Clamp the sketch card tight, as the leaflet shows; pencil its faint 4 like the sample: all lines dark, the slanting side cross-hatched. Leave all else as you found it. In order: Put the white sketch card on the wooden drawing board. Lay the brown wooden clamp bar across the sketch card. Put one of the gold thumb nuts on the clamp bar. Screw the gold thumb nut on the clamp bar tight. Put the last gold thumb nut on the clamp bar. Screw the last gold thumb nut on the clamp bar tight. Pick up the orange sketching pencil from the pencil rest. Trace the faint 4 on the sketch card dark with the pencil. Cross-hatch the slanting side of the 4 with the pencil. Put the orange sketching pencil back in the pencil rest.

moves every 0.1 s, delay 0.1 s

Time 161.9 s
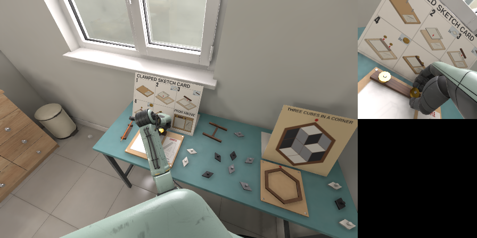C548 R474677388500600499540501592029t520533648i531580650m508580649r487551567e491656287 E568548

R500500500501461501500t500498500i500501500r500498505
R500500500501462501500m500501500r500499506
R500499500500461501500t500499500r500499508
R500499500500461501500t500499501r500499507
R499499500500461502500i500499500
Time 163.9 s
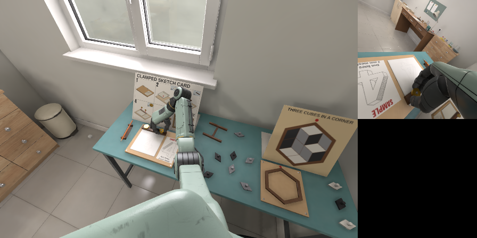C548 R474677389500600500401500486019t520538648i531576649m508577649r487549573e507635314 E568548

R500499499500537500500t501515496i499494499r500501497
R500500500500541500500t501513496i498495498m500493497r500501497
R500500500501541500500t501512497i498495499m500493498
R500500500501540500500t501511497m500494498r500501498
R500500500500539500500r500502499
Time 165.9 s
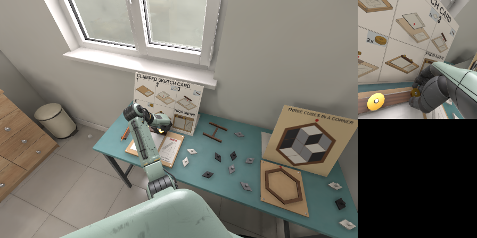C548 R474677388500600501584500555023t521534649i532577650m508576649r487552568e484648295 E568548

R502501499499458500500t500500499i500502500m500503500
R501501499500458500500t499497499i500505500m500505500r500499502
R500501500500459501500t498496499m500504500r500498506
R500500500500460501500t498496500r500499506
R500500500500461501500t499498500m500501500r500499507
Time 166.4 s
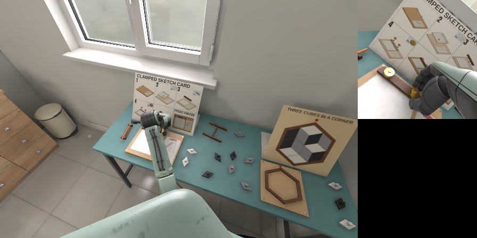C548 R474677388500600499523500597033t521530648i531582650m508582650r487550572e494657285 E568548

R500501499500461501500i499500500r500499506
R500500500500461501500r500498505
R500499500500461501500
R500499500500461501500
R499500498500461502500i501496499
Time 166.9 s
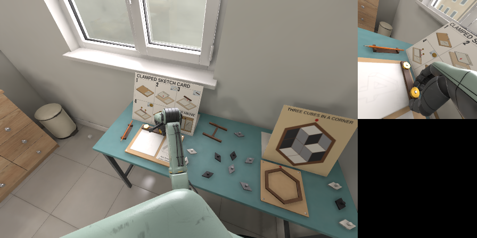C548 R475677389502600500452501588036t520529648i529586651m508583650r487548579e502657287 E568548

R497500496499460502500
R495500495499458501500i503497499m500499500
R493500492498456501500t499504500i504498499m500496500
R492500489497455502500i505499499
R491500486497454502500i507501500m500495500
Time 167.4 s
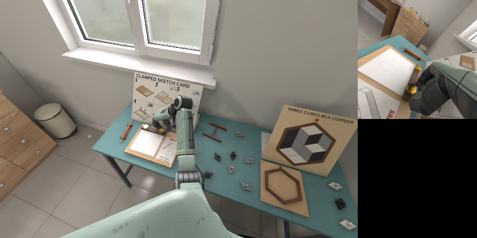C548 R476677391502600503406501535035t520531648i523590650m508581650r487548579e507648299 E568548

R491500483496455502500t500503500i508503500m501495500
R492500480495480502500i509504500m500496500
R500500495499516501500t500502500m500498500
R502502500499534501500t501507499i500495500m500497499
R502501501499540501500t502518495i499488499m500490496r500500497
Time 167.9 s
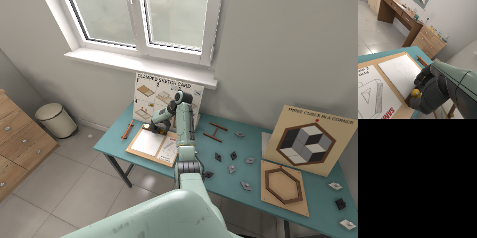C548 R474677389501600500401501514032t519534648i531592650m508577650r487548579e508642308 E568548

R501500499500541500500t503528490i498484497m499485493r500500496
R499500498501539500500t503526490i499487497m499485493
R498499499501538500500t503526490i499490497m500481492r500500497
R498499500500538500500i499491498m500482493r500500497
R498499500500538500500r500500497
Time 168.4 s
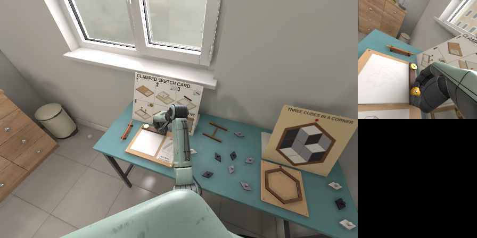C548 R475677388500600499439500579019t520540647i530580648m508575649r487548575e505655291 E568548

R498499500501537500500r500501497
R499499500501537499500t501525490i499492498m499484493r500501497
R499499500500538499500t501524491i500493499m499485494r500501497
R499499501500538499500t500522492i500494499r500501497
R500499501501538499500m500486494
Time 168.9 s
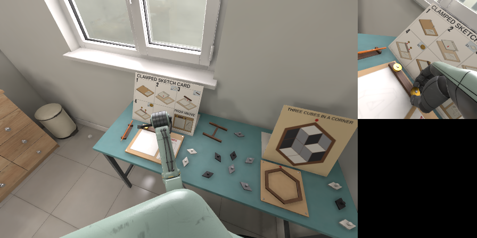C548 R474677388499600499507501600019t521540647i530580649m507574650r487550570e498658284 E568548

R500499502501539499500t499519494i499496499m500488495r500501498
R500499502500540499500t499518494m500489495r500502499
R500500502499541499500t499514495i499498499m500491496r500501499
R501500502499542499500t500506498i500499500m500497499r500500501
R501499501500538499500t501501500i501501500m500501500r500499501
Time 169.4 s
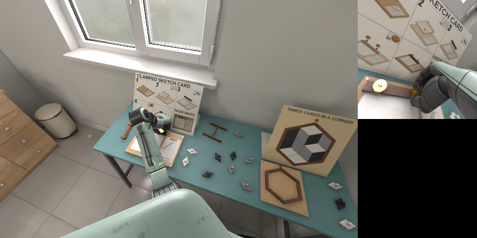C548 R474677388499600500574501567020t520537648i530579648m508574649r487552567e488653290 E568548

R501499501500509499500t501501500
R501500501499477500500i500502500m500501500
R502500500499462500500t502502499i500502500m500501500
R502500500500458500500t501500499i500504500m500503500
R500500500500458500500t500499499m500504500
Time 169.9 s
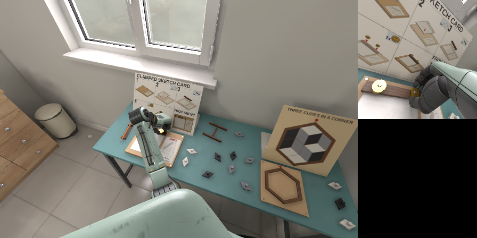C548 R474677388500600500561500579025t522534648i531581649m508575650r487551568e488653290 E568548

R501500500500459500500t499499499i500502500
R501500500501460501500i500499500
R500500500501461501500t499499500m500502500r500499502
R500500500500462501500t499497501i500499501m500503500r500498506
R500500500500462501500t499497501m500503500r500499506
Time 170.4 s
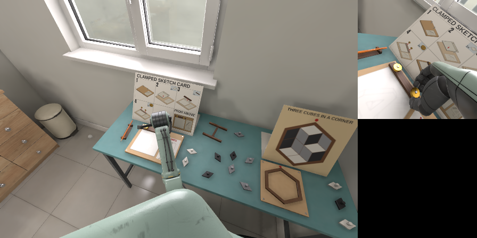C548 R474677388501600500491500600029t521533647i531583649m508580650r487550569e498658284 E568548

R500500501500461501500r500499507
R500500501500461501500i500499500r500499505
R501500500500461501500t499499500
R501500500500461501500r500500502
R500500500500460501500t499501500m500498500r500500502
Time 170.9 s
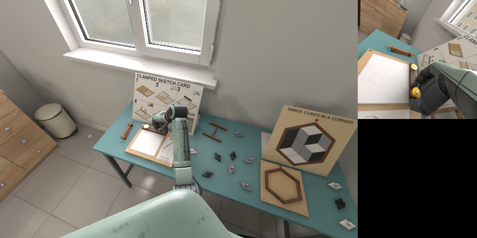C548 R474677388501600500426500568033t520530648i531582649m508582650r487548578e505655291 E568548

R500500500500459500500t500505500i500496500m500495500
R500500501500458500500t500508500i500493500
R500500501499459501500t500503500i500491500m500495500
R500500500499463501500t500503500i500501500m500501500
R500500500499477501500t499502499i499499499m500498499
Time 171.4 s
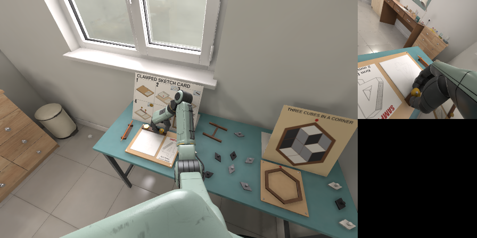C548 R474677389500600500400500497023t520535648i531577650m508578650r487548580e507641309 E568548

R500500499500492500500t500515496i499494498m500492497r500501497
R500500499t501526491i498486496m500486494r500500496
Rt501522493i499489497m500488495
R500499500499503500500t502524492i499490497m500487495r500500497
R500499500499517500500t502527490i498489496m500486494r500500497
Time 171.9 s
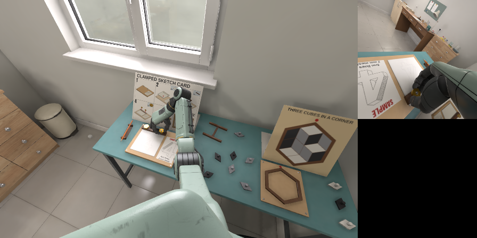C548 R474677389500600500401500484019t520538648i531575649m508577649r487548576e507636314 E568548

R501500499500532500500t502528489i498488496r500500497
R501499499501539500500m499485494r500500497
R500499499501541500500r500501497
R500500500500541500500
R500499500500540500500t503527490r500501497
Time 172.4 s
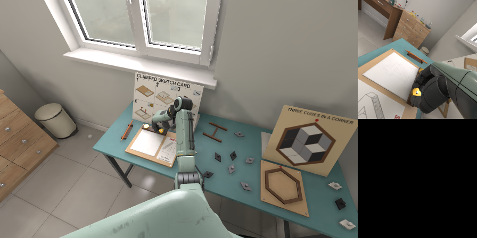C548 R474677388500600499412500547018t520539647i531575649m508577649r487549571e507648300 E568548

R500499500501539500500
R501500500501538500500
R501499500500537499500i497487496r500502498
R501499501500537499500
R501500501500538499500
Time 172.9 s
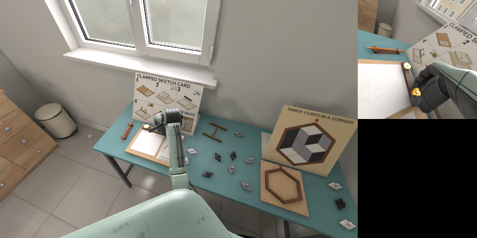C548 R474677388499600499466500594018t521539648i531576649m508577649r487551568e503657286 E568548

R502499500500538499500
R502499500500538499500
R502500501500538499500
R503500500500540499500
R504500500499541499500
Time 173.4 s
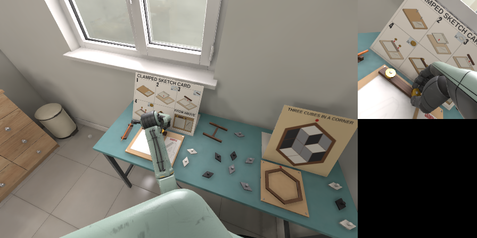C548 R474677388499600501537500593018t518538648i531575649m508577649r487552567e494657284 E568548

R504500500499542499500
R504500499499543499500t508528489
R504499498498539499500t512529489
R503499499498523499500
R502499500499508499500t514530489i497487495m500492496
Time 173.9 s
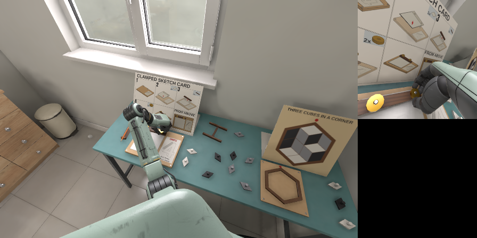C548 R474677388499600501590500545017t512538647i531575649m508572648r487552567e483648295 E568548

hold
Rt516529489
Rt512520494i498491497m500495498
Rt503506499i499497500m500498500
Rt499500500i500501500m499500500
Rt500499500m500501500
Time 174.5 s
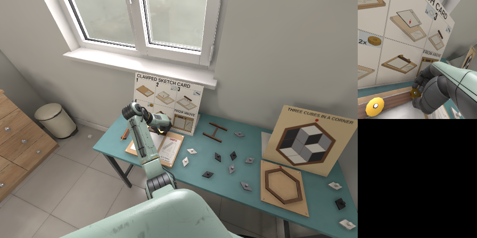C548 R474677388500600501591499542019t512536648i531575650m508573649r487552567e483647296 E568548

Ri500501500
Rt501501499i500501500m500502500
Rt501499499i500503500m500504500
Rt504495500i500506500m500506500r500498504
Rt507495501m500506501r500497507
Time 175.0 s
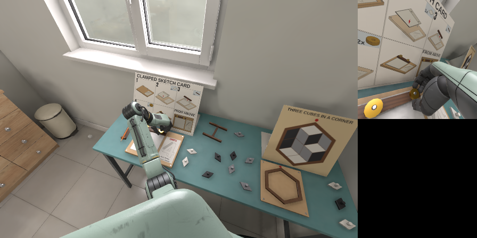C548 R474677388500600500591500542025t512533647i531578649m508576648r487552567e482646297 E568548

Rt507496501m500505501r500498509
Rt504499501i499501500r500499507
Rt501501500r500500505
Rt500501500
Rr500500502
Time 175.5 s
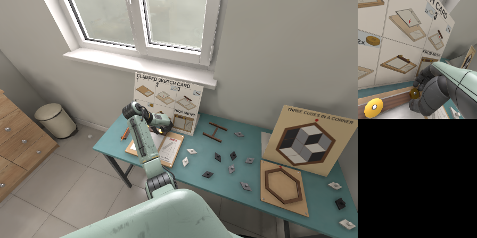C548 R474677388500600500591500542034t519529648i530583649m508582649r487549579e482646297 E568548

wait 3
R500501500
hold
R500501500
hold
hold
R500500500500483500500
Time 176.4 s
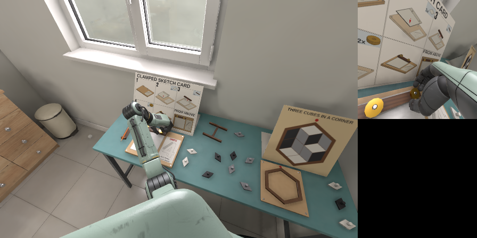C548 R474677388500600500591500542034t519529648i530583649m508582649r487549580e482646297 E568548

R499499500500465500500m501501501
R500499499500459500500
R501499500500459501500
R501500501500459501500t500504500i500497500m500496500
R501500500501460501500m500494499
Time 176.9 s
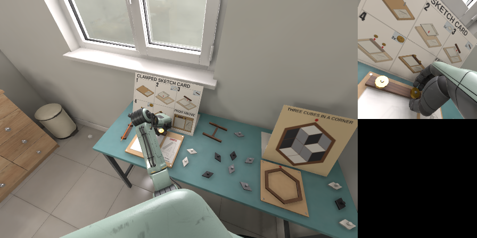C548 R474677389500600499554501584034t519529648i530583649m509583650r487549580e490655288 E568548

R501499500501471501500t500504500i500497500
R501499500501488501500t500504500i500497500m500495500
Ri500497500m500496500
R500500500t500501500i500497500m499500500
R500500500500510500500t501505499i500499500m499497499
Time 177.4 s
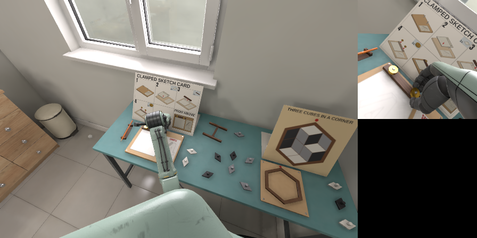C548 R474677389500600500515500599024t519534649i530578650m509576650r487549580e496658284 E568548

R500500500500526500500t502518495i499493498m499491497r500500497
R500500500500537500500t503528490i498488496m500486494r500500496
R500500500500541499500t504530488i498485495m500487494
R500499501500541499500t507529489r500500497
R500499501500541499500t509529489i498486495m499487494r500500497
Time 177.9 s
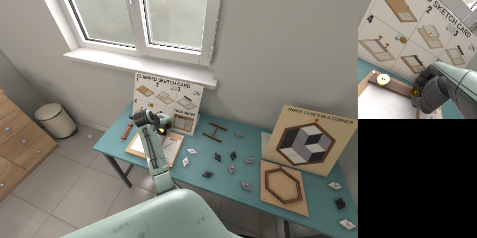C548 R474677388499600500560500580017t515538647i531576649m509573649r487549576e489654288 E568548

R500499500499537499500t513529490i497487496m498485494r500500497
R500498501500521499500t515528490r500500497
Rt517528490m499490496r500501497
hold
Rt520528490i497486495r500501497
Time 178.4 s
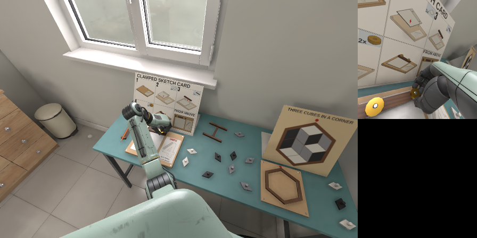C548 R474677388500600501591499542013t509540646i531575649m507570648r487549571e482647296 E568548

Rt514519495i498491497m500494497r500500499
Rt503504499i499498499m500498499r500500501
Rt500499500i500501500m500501500
hold
Rt501500500i500501500m500501500
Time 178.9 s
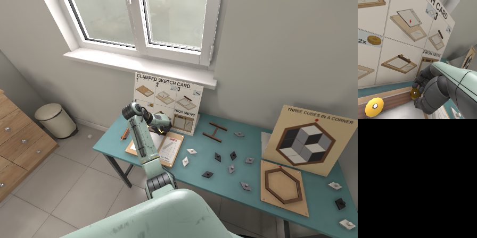C548 R474677388501600501591499542016t508538647i532576649m507571648r487550571e482647297 E568548

Rt501500500i500501500m500501500
Rt502497500i500504500m500504500
Rt506492500i500507500m500510500r500499503
Rt511491502i499506501m501510501r500499506
Rt512492502m501506501r500499506
Rt506498501i499500500r500500505
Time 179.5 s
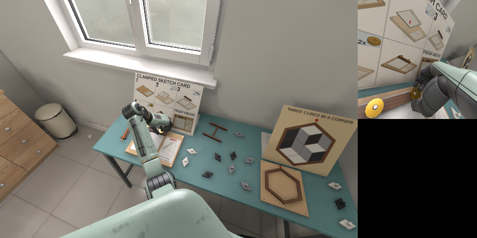C548 R474677389500600501591499542034t516529648i531583650m508582649r487549575e482646297 E568548

Ri500499500r500500503
Rt499502500
Rr500500501
hold
R500500500500495501500
R499500500499479501500
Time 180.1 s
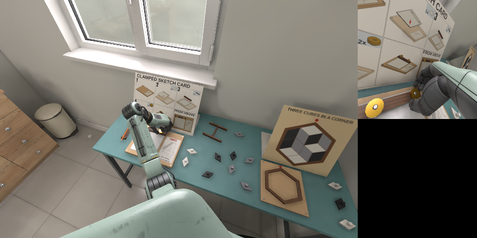C548 R474677389500600500590500543034t519529648i531583650m508583649r487549579e482646297 E568548

R499499499500465500500
R500499499501460500500
R501500500500459500500t500501500i500498500
R501500500500460500500t500504500i500495500m500496500
R501499500501462501500i500495500
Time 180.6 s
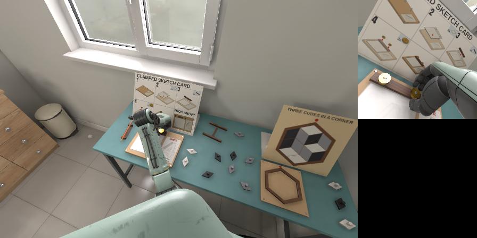C548 R474677389501600499544500590033t519530648i531582650m508582649r487549579e490655287 E568548

R501499500501474501500t500504500i500495500m500496500
Rt500504500i500494500m500496500
Ri500494500m500496501
Rt500499500i500500499m500496500
R500501500500513500500t501509498i499494498m500497499r500500499
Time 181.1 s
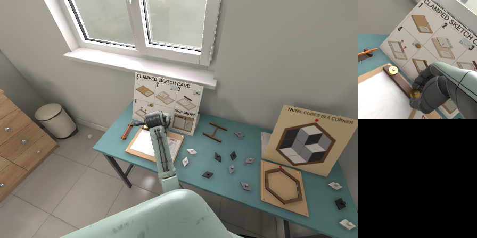C548 R474677389500600500515500599023t519534649i531575651m508576650r487549579e496658284 E568548

R500501499500530500500t502522493i498489496m500492496r500500497
R499500499500538500500t504532488i497483494m499487493r500500496
R500500500500540500500
R501500500499541500500t509528490m499487494r500500497
R502499499499542499500t513527490r500500497
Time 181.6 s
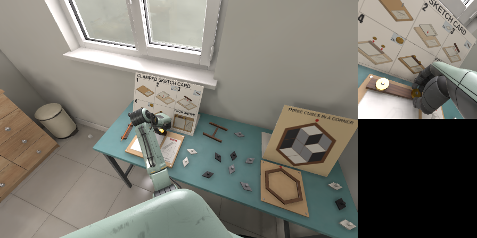C548 R474677389499600501568500573017t511539647i532573649m508576649r487549576e489654288 E568548

R502499499499534499500t516527490m500486494r500500497
R500498500500517499500t516527490m500489495r500501497
R499498501t518527490i496484494m500492496r500501497
hold
Rt520527490i496483494r500501497
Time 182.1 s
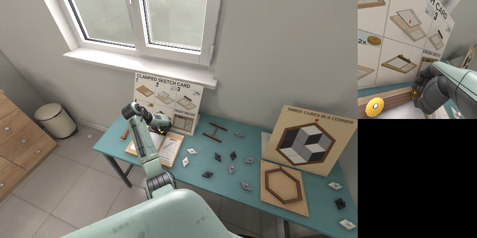C548 R474677388501600501591499542014t510540646i532574649m508572647r487550571e482646297 E568548

Rt512515496i497491497m500495498r500500499
Rt501501500i500499500m500499500r500500501
Rt500499500i500501500m500501500
hold
Rt501500500i500501500
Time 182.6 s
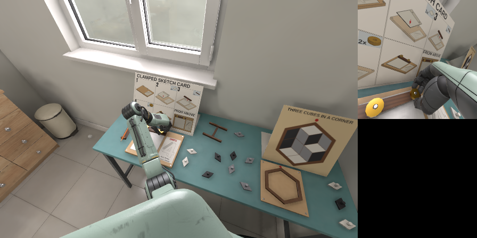C548 R474677388500600500591499542018t508538646i533575650m508574648r487550570e482646297 E568548

Rt502499500i500501500m500501500
Rt502496500i500504500m500504500
Rt507492501i499507499m500509500r500499504
Rt510492502i499506500m500510501r500499506
Rt508495502m500506502r500499507
Rt504499501m500500501
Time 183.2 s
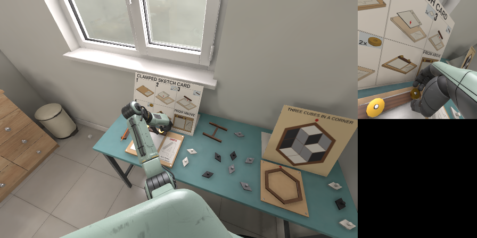C548 R474677389500600500591500542035t517529648i532583650m508584649r487549575e482646297 E568548

Ri499500500r500500503
Rm500499500
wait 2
R500500500500483500500
R500500500500465501500
R501500499500459501500
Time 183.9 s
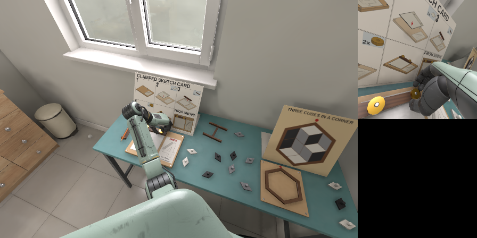C548 R474677389500600500586500551035t519529648i531583650m508583650r487549579e483648295 E568548

R502499499500459500500
R501500500500459500500t501504500i500496500m500496500
R500500500501460500500
R501500500501471501500t500504500i500496500m500495500
R501499500501488501500t500504500i500496500m500496500
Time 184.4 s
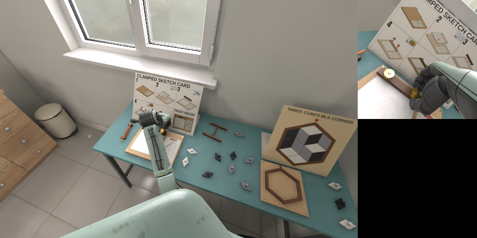C548 R474677389501600499525500597029t519532648i531580650m508580650r487549579e494657285 E568548

Ri500496500m500496500
Rt500499500i500496500m500495500
R500500500500510500500i500495500m500501500
R500501500500526500500t501508498i499497499m500497498
R500501499499537500500t502521494i498492497m500491496r500500497
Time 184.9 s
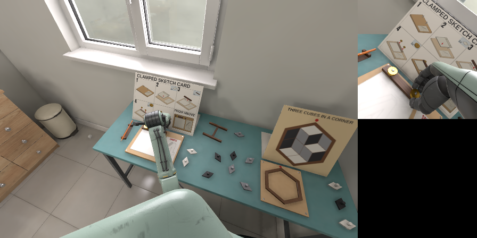C548 R474676389500600500521500598024t519533649i531575650m508576650r487549579e495657284 E568548

R500500499499540500500t503531490i498487495m499485494
R501500500500541499500i498486495r500500496
R502500499500542499500t509527490r500500497
R502499499499536499500t513529490i496487495m499484493r500500497
R500499499499520499500r500500497
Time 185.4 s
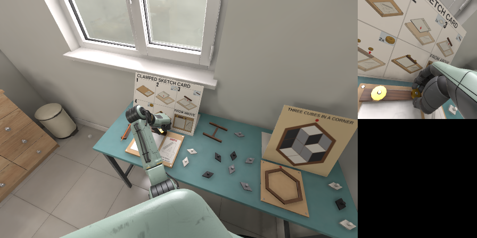C548 R474677389499600501582500557017t512538647i532573649m508576649r487549575e485649294 E568548

Rt515528490i496485495m500489495r500501497
R500499500500501500500t517528489r500501497
hold
Rt512519495i498490497m500493497
Rt503504499i499497499m500498499r500500501
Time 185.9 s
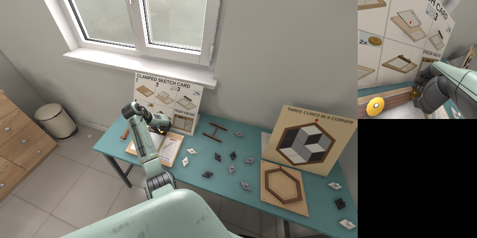C548 R474677388500600500591500543016t511539647i532575650m507573649r487550570e482646297 E568548

Rt500499500i499500500m499500500
Rt500499500i499501500
Ri500501500m500501500
Rt501500500i500501500
Rt501497500i500503500m501504500
Rt505493501i500507500m501508500r500499503
Rt509492501i499508499m501508500r500499506
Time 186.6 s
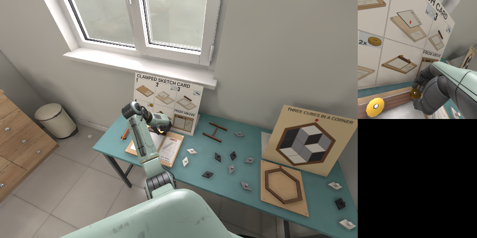C548 R474677389500600500591500542022t509536647i532577650m507576649r487550571e482646297 E568548

Rt507496501i499504500m501504501r500499506
Rt504499501i499500500r500500505
Rt502501501
hold
hold
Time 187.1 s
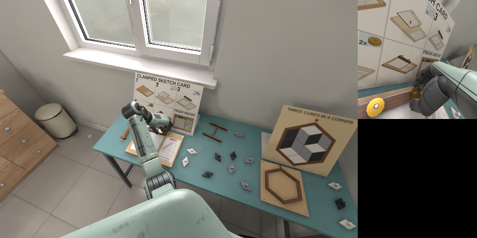C548 R474677389500600500591500542034t518529649i531583650m508582650r487549579e482646297 E568548

R500500500500483500500
R500500501500465500500
R501499500500459500500
R502499499500459501500t501502500m500499500
R501500500500460501500t501505500i500497500m500495500
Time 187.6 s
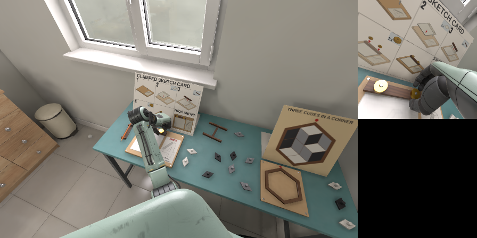C548 R473676389500600499560500580033t519530649i530583650m508582650r487549579e487652290 E568548

R501500500501460500500t500506500i500496500m500495500
R501500500501471500500t500505500m500495500
R501500500501487501500t499500500i500496501m500495500
Rm500499500
Rt500500499i500495500
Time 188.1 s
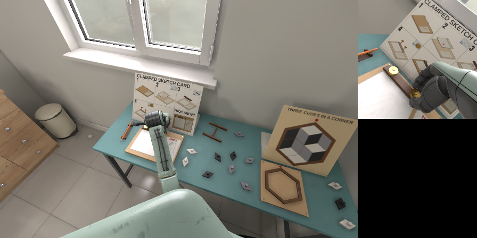C548 R474677389500600500514500599024t520534649i531578650m508576651r487549579e496658284 E568548

R500500500500511500500i500493499
R500500499500527500500i500493500
R500500499500537500500t500512497i499495498m499494497r500500499
R500500499500540500500t502523493i498489495m499488495r500500496
R501500499499541499500t504533488i497484493m499484493
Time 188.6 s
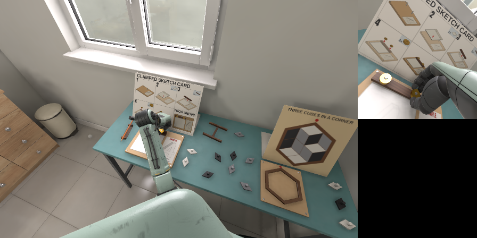C548 R474677389499600500554500584020t518535648i531573650m508576650r487549579e491655287 E568548

R502499499499541499500t507531489r500500496
R502499499499536499500t511530489i496486495m499483493r500500497
R502499498499521499500t514530489r500500497
Rt516531489r500501497
R502500498500502500500
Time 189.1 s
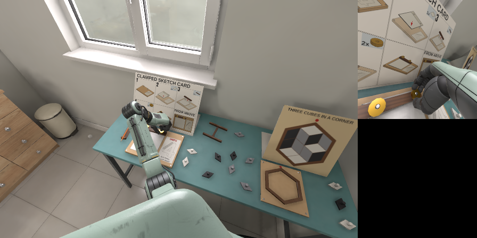C548 R473677389500600500590500543018t511537647i531571649m508577650r487549573e482646297 E568548

Rt517531489r500501497
hold
R501500499t511521494i498491497m500489496
Rt502505499i499497499m500498499r500500501
Rt499500500i499500500m500501500r500500502
Rt500499500i499500500m500501500
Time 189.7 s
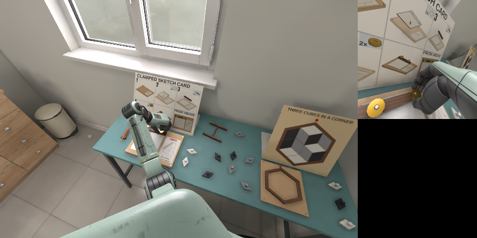C548 R474676389500600501591500542020t511536648i532573650m508576650r487550570e482646297 E568548

Ri500501500m500501500
R500500499t501500500m500502500
Rt501497500i500503500m500504500
Rt504493500i500509499m500507500r500499503
Rt507492501i500512500m500507500r500498506
Rt506496501i499508500m500504500r500499506
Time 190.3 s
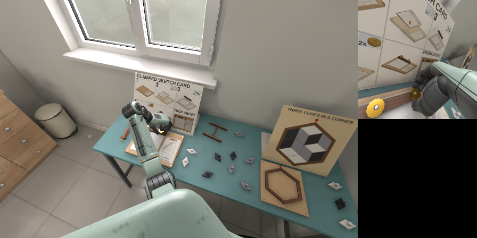C548 R474677389500600500591500541033t514530648i532580649m508582650r487549573e482646297 E568548

Ri499502501r500500505
Rt502501500i499499500r500500503
hold
hold
hold
R500494500500497500500
